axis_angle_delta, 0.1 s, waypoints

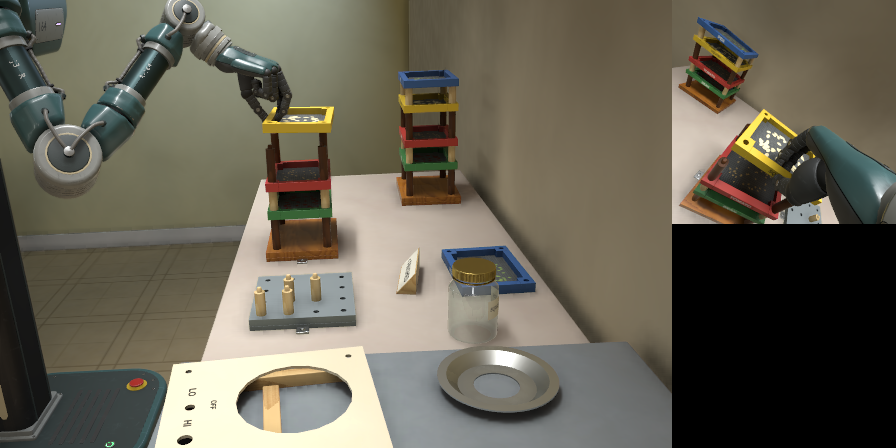R 509 -60 257, 20 0 -98, 98 -5 20, 7, tips 15 35 124, 23 58 126, 6 58 125, -10 43 56, -22 41 51. Base. Camera 604 -1281 469, 1 94 -33, 100 -3 -4

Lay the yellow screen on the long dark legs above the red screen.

position: -1.1 0.7 -1.3; rotation: 0.23 -0.67 0.71 2.8; gripper: 0.0; thumb: 0.2 1.8 -0.6; index: -0.2 -1.2 -0.5; middle: 0.0 -0.8 -0.4; ring: 0.0 -0.1 0.0; little: 0.0 0.0 0.0
base: 0.0 0.0 0.0
